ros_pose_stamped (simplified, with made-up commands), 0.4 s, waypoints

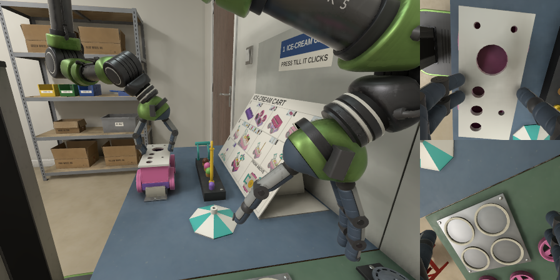R 553 -342 119, -17 5 -98, 93 -33 -18, 126, tips 0 -75 146, 12 74 147, -12 74 147. L 335 42 119, 0 0 -100, 100 0 0, 62, tips 0 41 146, 12 -38 148, -12 -38 148. Base. Camera 399 -541 313, 17 94 -29, 99 -17 1
right_pose: {position: {x: 0.5526, y: -0.3418, z: 0.1188}, orientation: {x: -0.814, y: -0.574, z: 0.055, w: 0.069}}
right_gripper: {position: 0.1261}
right_thumb: {thumb_x: 0.0000, thumb_y: -0.0749, thumb_z: 0.1456}
right_index: {index_x: 0.0115, index_y: 0.0736, index_z: 0.1467}
right_middle: {middle_x: -0.0115, middle_y: 0.0736, middle_z: 0.1467}
left_pose: {position: {x: 0.3355, y: 0.0422, z: 0.1187}, orientation: {x: -0.708, y: -0.707, z: 0.001, w: 0.001}}
left_gripper: {position: 0.0619}
left_thumb: {thumb_x: 0.0000, thumb_y: 0.0412, thumb_z: 0.1464}
left_index: {index_x: 0.0115, index_y: -0.0380, index_z: 0.1479}
left_middle: {middle_x: -0.0115, middle_y: -0.0375, middle_z: 0.1479}
base: {forward: 0.0000, left: 0.0000, turn_left: 0.000}

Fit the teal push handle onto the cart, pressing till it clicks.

right_pose: {position: {x: 0.5516, y: -0.3418, z: 0.1195}, orientation: {x: -0.814, y: -0.573, z: 0.055, w: 0.069}}
left_pose: {position: {x: 0.3566, y: 0.0615, z: 0.1523}, orientation: {x: -0.625, y: -0.780, z: 0.025, w: 0.020}}
left_gripper: {position: 0.0582}
left_thumb: {thumb_x: 0.0000, thumb_y: 0.0384, thumb_z: 0.1453}
left_index: {index_x: 0.0115, index_y: -0.0374, index_z: 0.1471}
left_middle: {middle_x: -0.0115, middle_y: -0.0377, middle_z: 0.1471}
base: {forward: 0.0001, left: 0.0000, turn_left: 0.000}
